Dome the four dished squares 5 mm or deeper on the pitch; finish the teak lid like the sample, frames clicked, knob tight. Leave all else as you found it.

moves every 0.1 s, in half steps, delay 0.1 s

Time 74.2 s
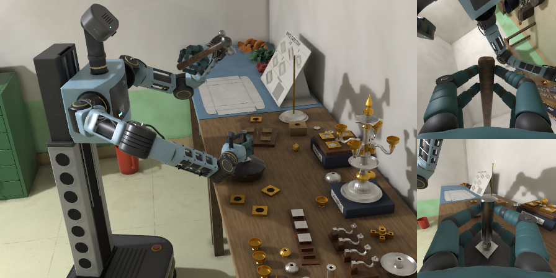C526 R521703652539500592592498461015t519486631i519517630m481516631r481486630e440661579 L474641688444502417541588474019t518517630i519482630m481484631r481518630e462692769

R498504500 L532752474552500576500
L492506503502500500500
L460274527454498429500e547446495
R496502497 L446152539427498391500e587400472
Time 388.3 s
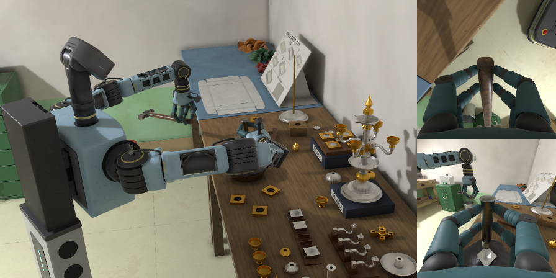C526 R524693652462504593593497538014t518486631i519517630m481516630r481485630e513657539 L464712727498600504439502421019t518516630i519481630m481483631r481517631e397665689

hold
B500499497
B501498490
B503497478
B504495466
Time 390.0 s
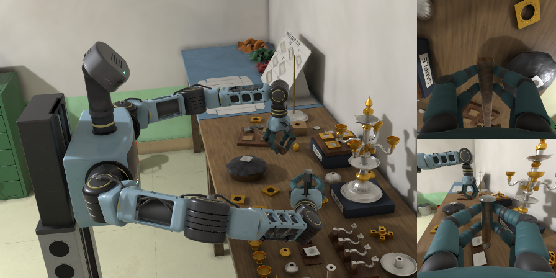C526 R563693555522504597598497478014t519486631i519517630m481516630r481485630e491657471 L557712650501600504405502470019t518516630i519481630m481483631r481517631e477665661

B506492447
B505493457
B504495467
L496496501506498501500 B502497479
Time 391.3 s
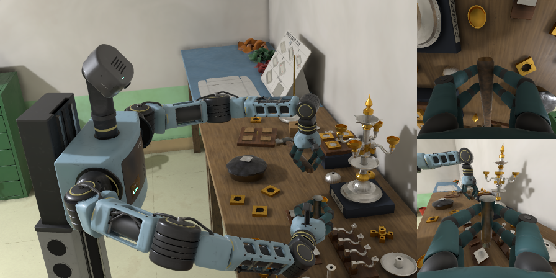C526 R562693525539504592592497461014t519486631i519517630m481516630r481485630e475657452 L573712619501600505401502486019t518516630i519481630m481483631r481517631e499665640

L495546503502500500500
L493564505
L493562507504500503500
L493540505
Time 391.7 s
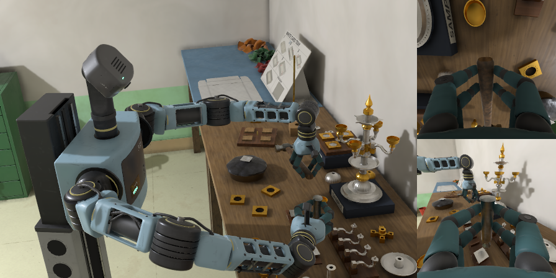C526 R562693525539504592592497461014t519486631i519517630m481516630r481485630e475657452 L573720620501600504401502486019t518516630i519481630m481483631r481517631e498667641

L495518503
L496502499
hold
hold
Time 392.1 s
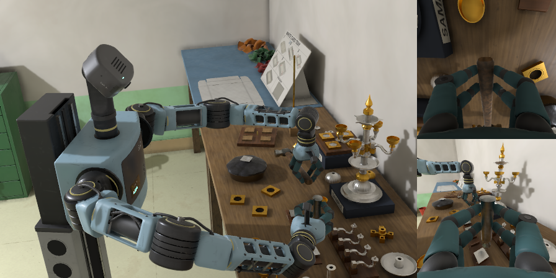C526 R562693525539504592592497461014t519486631i519517630m481516630r481485630e475657452 L572724621501600504401501486019t518516630i519481630m481483631r481517631e498670641

hold
L496514499506500503500
L496532499508500503500
L496544499508500503500
L496542499
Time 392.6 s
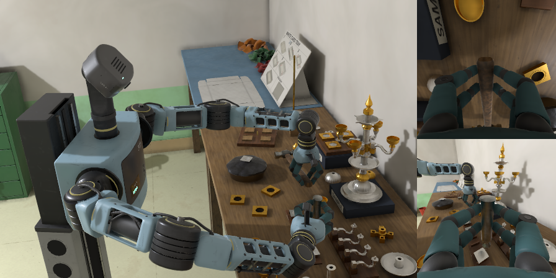C526 R562693525539504592592497461014t519486631i519517630m481516630r481485630e475657452 L572728621500600505401500486019t518516630i519481630m481483631r481517631e498671640

L496526499
L496512499
hold
hold
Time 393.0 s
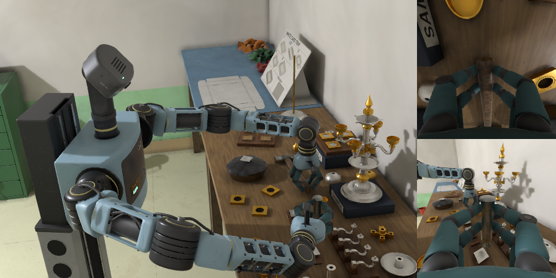C526 R562693525539504592592497461014t519486631i519517630m481516630r481485630e475657452 L572733621499600506401500486019t518516630i519481630m481483631r481517631e499673638

hold
L496498499
L496502499m500546462
L496506499
L496508499
L496508499
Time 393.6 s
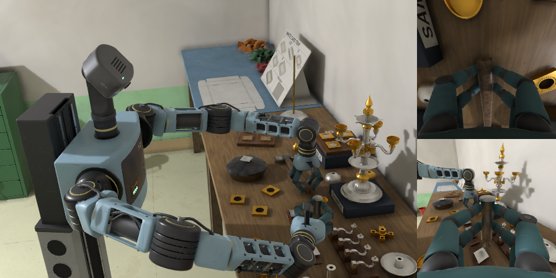C526 R562693525539504592592497461014t519486631i519517630m481516630r481485630e475657452 L572734621499600506401500486019t518516630i519481630m481483631r481517631e499673638

L496506499
L496504501
L496494499502500498500
hold
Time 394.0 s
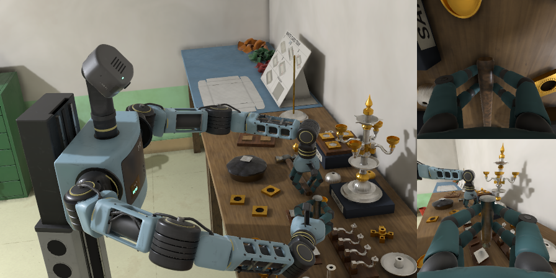C526 R562693525539504592592497461014t519486631i519517630m481516630r481485630e475657452 L572735621499600507401500486019t518516630i519481630m481483631r481517630e499674637

hold
hold
L496496499500498500500
hold
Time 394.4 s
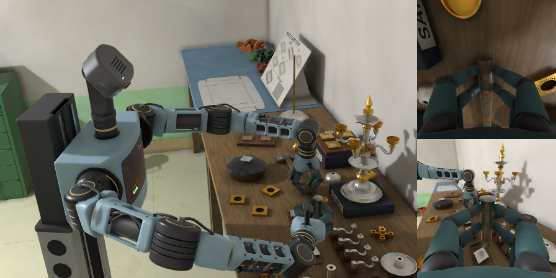C526 R562693525539504592592497461014t519486631i519517630m481516630r481485630e475657452 L572735621500600507401501487019t518516630i519481630m481483631r481517631e499674638

L496494499502500498500
hold
hold
hold
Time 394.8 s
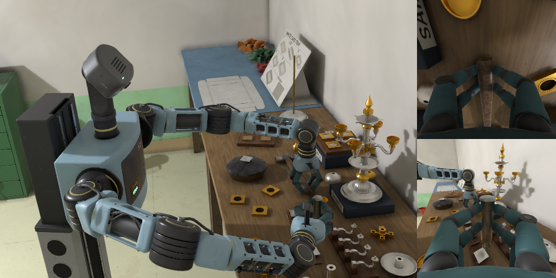C526 R562693525539504592592497461014t519486631i519517630m481516630r481485630e475657452 L572734621500600507401501487019t518516630i519481630m481483631r481517631e498674638

Lt501472486i499546466m500545464r500453461
L496500499500500502500t500486495i500526488m500526487r500472486
Lt500501500i500499500m500499500r500501500
Lt500502500i500498500m500498500r500502500
Lt500504500i500496500m500496500r500504500
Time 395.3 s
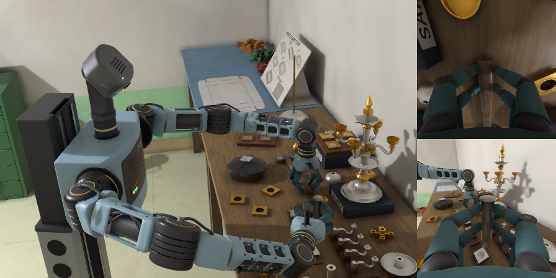C526 R562693525539504592592497461014t519486631i519517630m481516630r481485630e475657452 L572734621500600507401500487021t518517630i519480631m481481631r481518631e498674638

Lt500509500i500492500m500492500r500509500
Lt500510500i500491500m500491500r500509500
Lt500507500i500496500m500494500r500506500
Lt500502500m500498500
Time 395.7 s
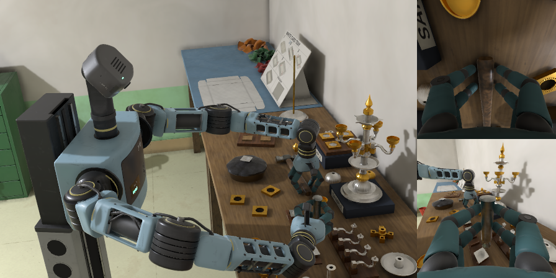C526 R562693525539504592592497461014t519486631i519517630m481516630r481485630e475657452 L572734620499600507401500487037t518526631i519473631m481474631r481525631e499674638

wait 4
L496498499500498502500
L496498497
hold
L498498500500500502500
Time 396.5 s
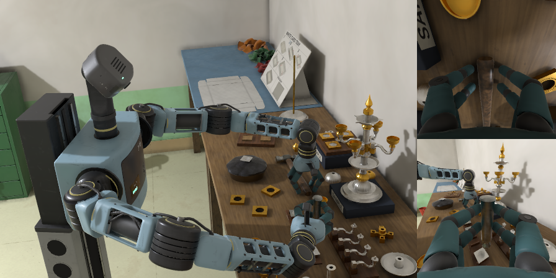C526 R562693525539504592592497461014t519486631i519517630m481516630r481485630e475657452 L572734620498600507401499486040t518528631i519472631m481472631r481528631e499674637

hold
hold
hold
L494474501
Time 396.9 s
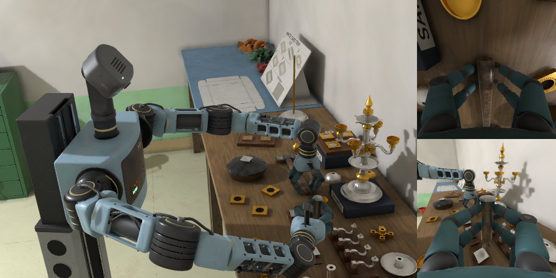C526 R562693525539504592592497461014t519486631i519517630m481516630r481485630e475657452 L572734620497600507401498486040t518528631i519472631m481472631r481528631e499674636

L489450505498504500500
L469424520492520501500
L446416539488538502500
L417426557482558501500
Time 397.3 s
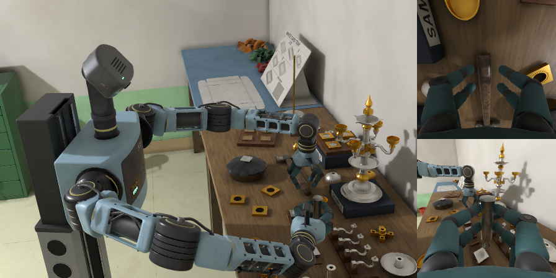C526 R562693525539503592592497461014t519486631i519517630m481516630r481485630e475657452 L571728621498600506401498489040t518528631i519472631m481472631r481528631e498672640

L397442570480574501500
L386456579482584499500
L382462580486588498500
L382464578492592497500
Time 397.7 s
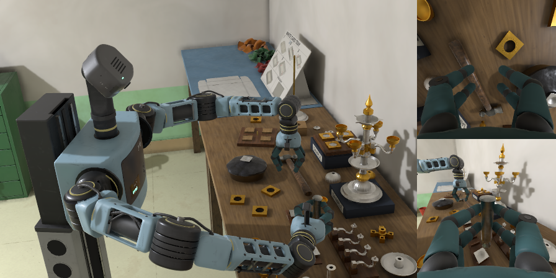C526 R562693525539504592592497462014t519486631i519517630m481516630r481485630e475657452 L556717631499600496404500528040t518528631i519472631m481472631r481528631e485669660

L382464578497594495500
L384466574503594496500
L391468569506590499500
L409474558508576501500
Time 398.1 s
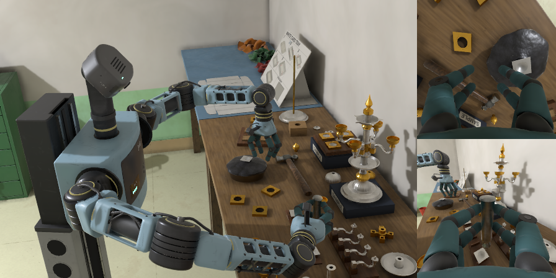C526 R562693525539504592592497462014t519486631i519517630m481516630r481485630e475657452 L537711645500600494432504573040t518528631i519472631m481472631r481528631e465664674

L429478542508558503500
L458486526506536503500
hold
hold
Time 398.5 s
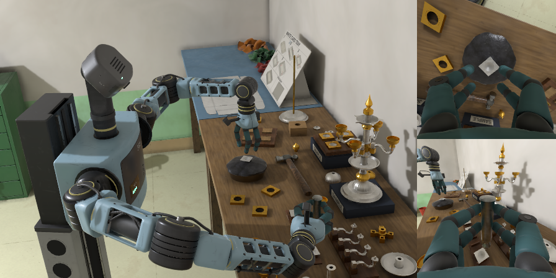C526 R562693525539504592592497461014t519486631i519517630m481516630r481485630e475657452 L524708653499600499463500593040t518528631i519472631m481472631r481528631e453659678

hold
hold
L496512499500500498500
L496528499501502496500t500494499i500510498m500510498r500490498
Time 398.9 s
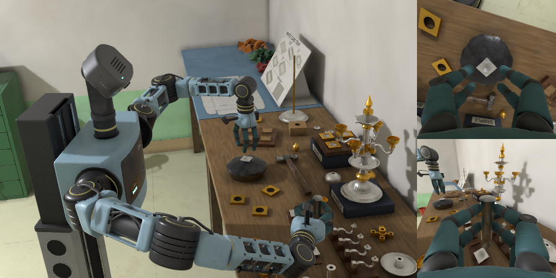C526 R562693525539504592592497461014t519486631i519517630m481516630r481485630e475657452 L524708654498600500465500594040t518528631i519472631m481472631r481528631e452659678

L496546499t500498500i500503500m500502500r500498500
L496552499501502496500t500492498i500513497m500514496r500486496
L496548499t500501501i500498501m500498501r500503501
L496538499
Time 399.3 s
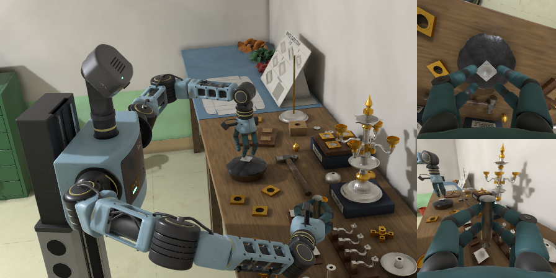C526 R562693525539504592592497461014t519486631i519517630m481516630r481485630e475657452 L524714654499600500466500594030t518524630i519478630m481478630r481522630e451659679

L496522499
Lr500503501
Lr500501500
L498498498
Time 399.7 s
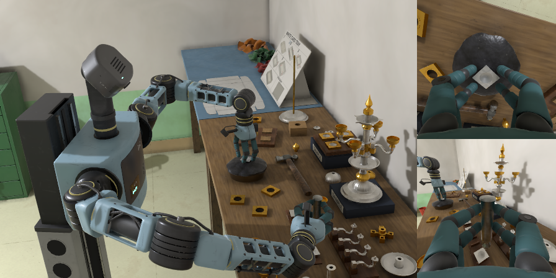C526 R562693525539504592592497461014t519486631i519517630m481516630r481485630e475657452 L523719654500600500467500594033t518525631i519476631m481475631r481525631e451659679

Li500499500
hold
hold
hold
L500498498
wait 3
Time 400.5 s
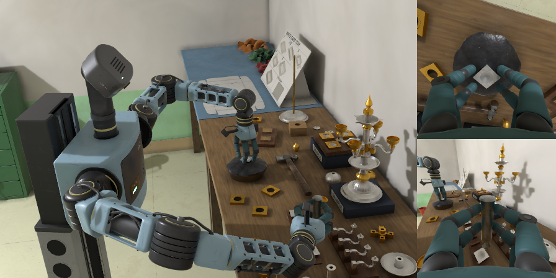C526 R562693525539504592592497461014t519486631i519517630m481516630r481485630e475657452 L524719654500600500467500594034t518525631i519474631m481475631r481525631e451659679

hold
Lt500495500i500505500m500505500r500495500
hold
Lt500495500m500505500r500495500
Lt500495500i500505500m500505500r500495500
Lt500495500i500504500m500505500r500495500
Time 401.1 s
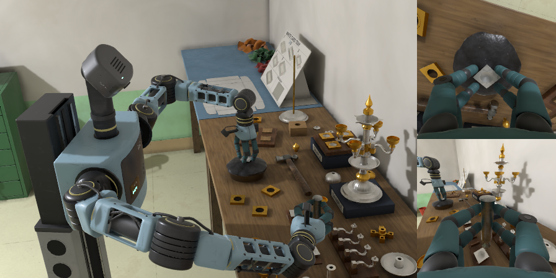C526 R562693525539504592592497461014t519486631i519517630m481516630r481485630e475657452 L524719654500600500467500594026t518520631i519479631m481479631r481521631e451659679

Rt499528485i501458470m501457467r501542466 Lt500495500i500504500m500505500r500495500
Lt500495500i500504500m500505500r500495500
Lt500495500i500504500m500505500r500495500
Lt501500500i500504500m500503500r500501500
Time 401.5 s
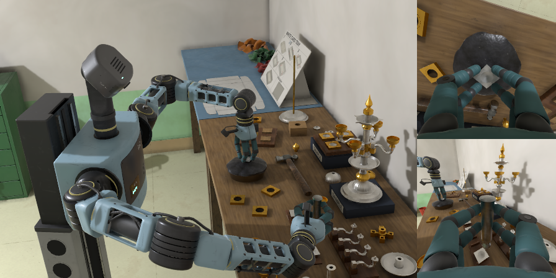C526 R562693525539504592592497461014t518486631i519517630m481516630r481485630e475657452 L524719654500600500467500594016t518515631i519483631m481485631r481516631e451659679

Li500504500m500500499r500501500
Lt500502500i500504501
Li500504500m500499500
Li500505500
Li500506500
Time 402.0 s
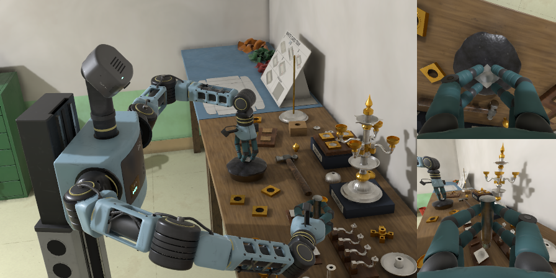C526 R562693525539504592592497461014t518486631i519517630m481516630r481485630e475657452 L524719653500600500467500594011t519515631i519488632m481485631r481516631e451659679

Li500506500
Lt500499500i500505499m500501500r500499500
Lt500495499i500507497m500506498r500493498
Lt500493498i500510495m500510497r500490497
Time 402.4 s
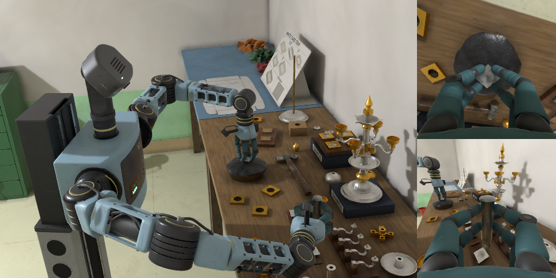C526 R562693525539504592592497461014t518486631i519517630m481516630r481485630e475657452 L524719653500600500466500594008t518515631i519491632m481485631r481516631e451659679

Lm500509497
Lt500496498r500492497
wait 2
L498474498
L502448488500498500500
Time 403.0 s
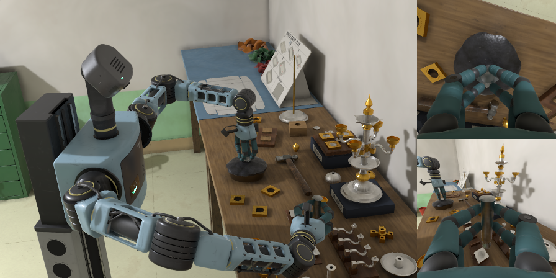C526 R562693525539504592592497461014t518486631i519517630m481516630r481485630e475657452 L524719653500600500466500594002t519511630i519493631m481489630r481513630e451659679

L513432453500494500500t500498499i500507497m500505498r500494498
L527440413500490500500i500506498m500504499
L539466380500486500500i500507497m500505498e593526471
L548490361500482500500t500497499i500508497r500493498
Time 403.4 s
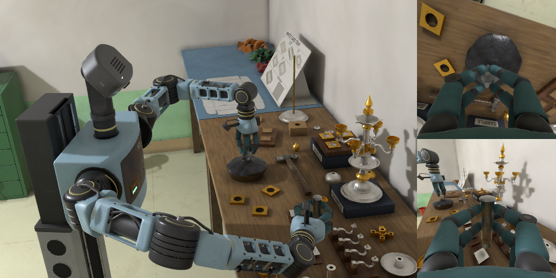C526 R562692525539504592592497461014t518486631i519517630m481516630r481485630e475657452 L526710647500600500464500593002t519511630i519493631m481490630r481513630e455661678

L549506355500482500500m500506497
L549510353500482500500
L547512351500482500500r500492497
L547512351500480498500m500505498
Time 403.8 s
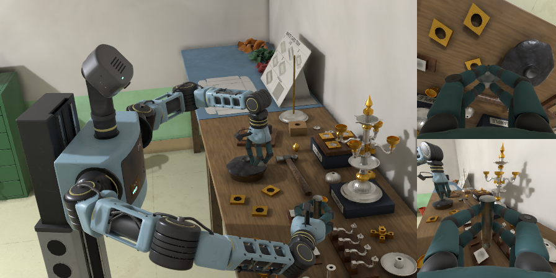C526 R562693525539504592592497461014t518486631i519517630m481516630r481485630e475657452 L535710624500600500454499589002t519511630i519493631m481490630r481514631e474666669

L547514351500480498500
L549514351498482498500
L549514351498482498500e579510382
L549514351498482498500e570502375
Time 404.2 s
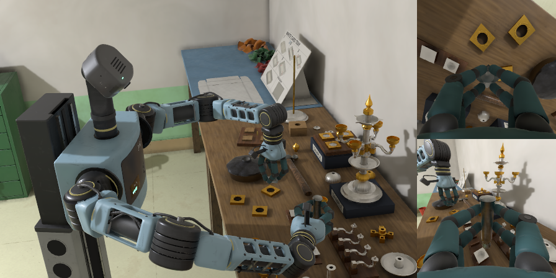C526 R562693525539504592592497461014t518486631i519517630m481516630r481485630e475657452 L543712599499600501445499583002t519511630i519493631m481490630r481513631e491670653

L549514353498482498500
L549514353498482498500
L547514357498482498500
L546512363498482498500
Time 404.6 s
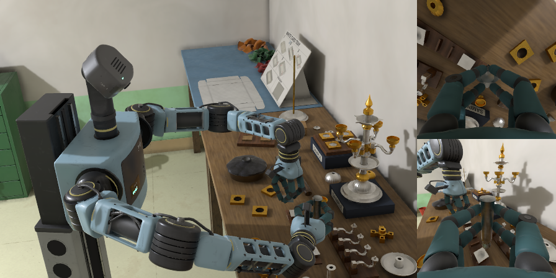C526 R562693525539504592592497461014t518486631i519517630m481516630r481485630e475657452 L552715574499600501436499577002t519511630i519493631m481490630r481513631e502670630

L538512386498484498500
L529508413499488496500
L515506450
L507502479
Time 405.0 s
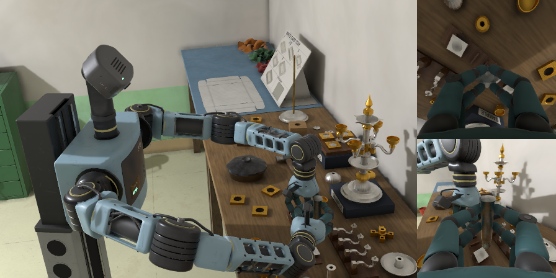C526 R562693524539503592592497461014t518486631i519517630m481516630r481485630e475657452 L559717553499600501429499570002t519511630i519493631m481490630r481513631e505668606

Li500506497m500504498r500493497
Lt499498499i500505498m500503499r500495498
hold
hold
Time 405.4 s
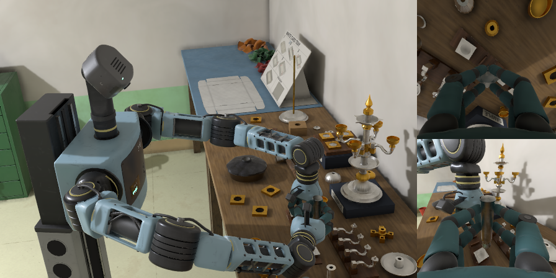C526 R562693525539503592592497461014t518486631i519517630m481516630r481485630e475657452 L560717550500600500428500570002t519511630i519493631m481490630r481513631e504668602

hold
hold
L495500505
hold
L495500505
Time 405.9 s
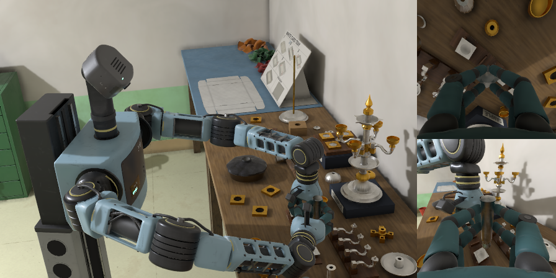C526 R562693524539503592592497461014t518486631i519517630m481516630r481485630e475657452 L560717550500600500428500570002t519511630i519493631m481490630r481513631e504668603

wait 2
Rt501529484
hold
L500506502500498500500
L504522503500496500500
L508542501500494500500
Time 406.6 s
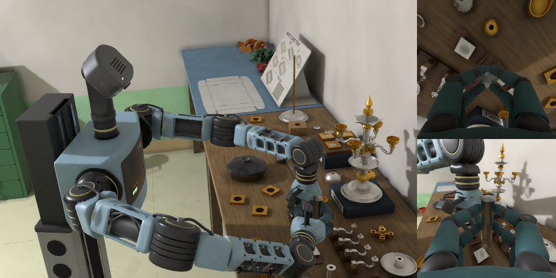C526 R562693525539503592592497461014t519486631i519517630m481516630r481485630e475657452 L560718550500600500428500570002t519511630i519493631m481490630r481513631e504668603

L508558501
L506560501500496500500
L502552500i500506497m500504498r500494498
L498536502t500497499i500507497m500505498r500493498
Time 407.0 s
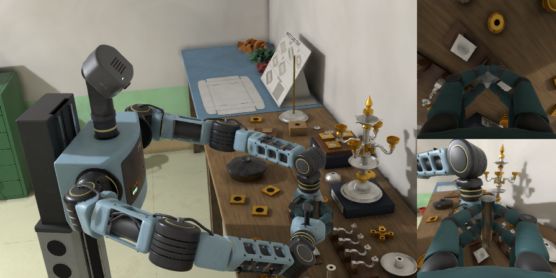C526 R562693524539503592592497461014t519486631i519517630m481516630r481485630e475657452 L562726550500600500426500567002t519511630i519493631m481490630r481513631e504671600

Lt500498500i500505498m500503499r500495499
hold
L498500502
Lr500494498
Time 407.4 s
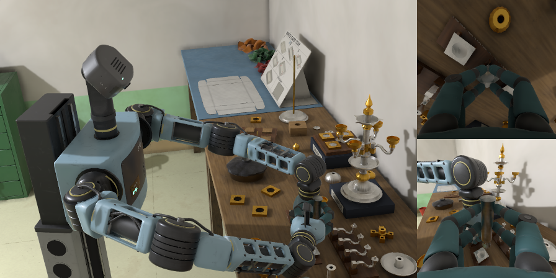C526 R562693524539503592592497461014t519486631i519517630m481516630r481485630e475657452 L562731550500600501426500567002t519511630i519493631m481490630r481514631e503673599

hold
hold
Lr500495498
Lt500502500i500500499m500499500r500498499
Lt500508500i500490500m500491500r500505499
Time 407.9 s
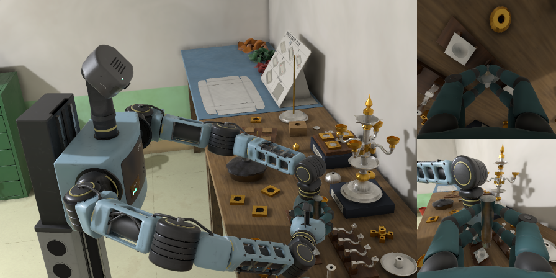C526 R562693524539503592592497461014t519486631i519517630m481516630r481485630e475657452 L562731550500600500426500567002t519511631i519493631m481490630r481514631e503673599

Lt500512501i500483501m500486501r500510500
Li500483501r500511501
Lt500506500i500489500r500507500
Lr500503500
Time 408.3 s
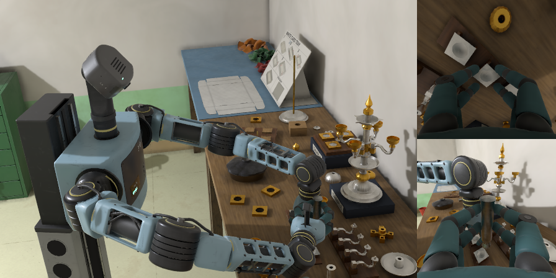C526 R562693524539503592592497461014t519486631i519517630m481516630r481485630e475657452 L562731550500600500426500567028t519522632i519478631m481478631r481522631e503673599

Li500499500
Lm500499500
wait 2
L495472505t500502500i500499500m500498500r500502500
L494446513
L490432545500502500500e512474556
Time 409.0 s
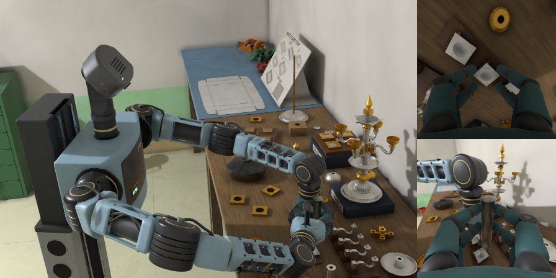C526 R562693524539503592592497461014t519486631i519517630m481516630r481485630e475657452 L562729550500600500426500567033t519525631i519476631m481476631r481524631e503673599

L485440577i500499500
L483464591500504502500
L485486581500504502500
L488500553
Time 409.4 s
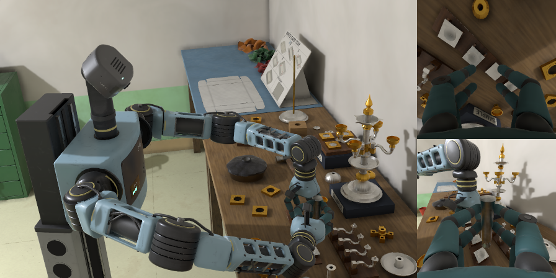C526 R562693525539503592592497461014t519486631i519517630m481516630r481485630e475657452 L561720561500600500427500568035t519526631i519475631m481475631r481526631e505670612

hold
hold
hold
L498498502
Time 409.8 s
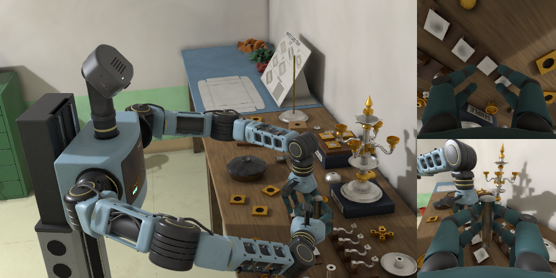C526 R562693525539503592592497461014t519486631i519517630m481516630r481485630e475657452 L560721566500600500428500569035t519526631i519475631m481474631r481526631e504671619

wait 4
L498498500
hold
hold
L498498502
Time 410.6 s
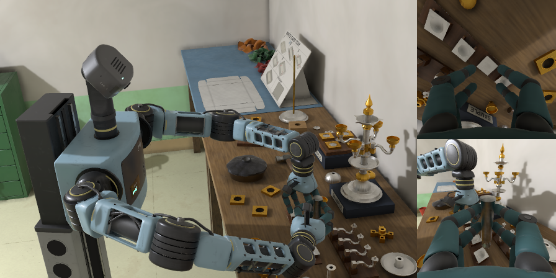C526 R562693525539503592592497461014t519486631i519517630m481516630r481485630e475657452 L560720566500600500428499569035t519526631i519475631m481474631r481526631e504671618

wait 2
L496512501500498500500
L492528501498496498500
L490544501498494498500
L490550501
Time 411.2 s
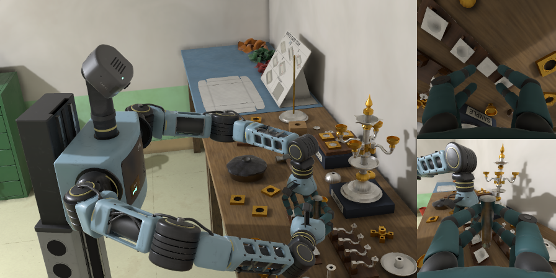C526 R562693525539503592592497461014t519486631i519517630m481516630r481485630e475657452 L560723566500600500427500568035t519526631i519475631m481474631r481526631e504672619

L492546499500496500500
L496538499
hold
L498510502
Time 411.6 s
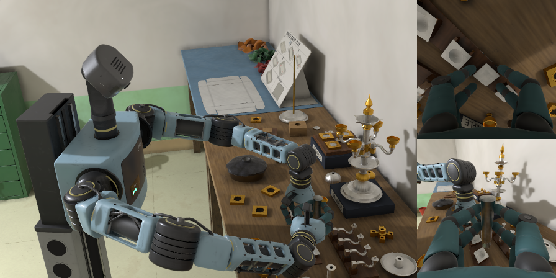C526 R562693525539504592592497461014t519486631i519517630m481516630r481485630e475657452 L559731566500600500425500566035t519526631i519475631m481474631r481526631e503676619

hold
hold
hold
Lt500495500i500505500m500505500r500495500
hold
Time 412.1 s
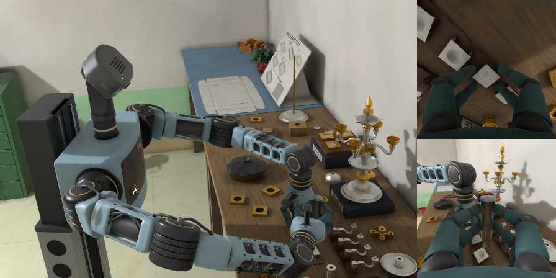C526 R562693525539503592592497461014t519486631i519517630m481516630r481485630e475657452 L559732566500600500425500566035t519526631i519475631m481474631r481526631e503676619

Lt500495500i500505500m500505500r500495500
Lt500495500i500505500m500505500r500495500
Lt500495500i500505500m500505500r500495500
Lt500495500i500505500m500505500r500495500
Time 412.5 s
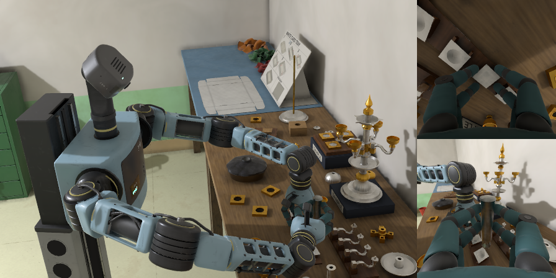C526 R562693525539503592592497461014t519486631i519517630m481516630r481485630e475657452 L559732566500600500425500566024t519520631i519480631m481480631r481520631e503676619

Lt500495500i500505500m500505500r500495500
Lt500495500i500505500m500505500r500495500
Lt500495500i500506500m500505500r500495500
Lt500498499i500504498m500504498r500496498
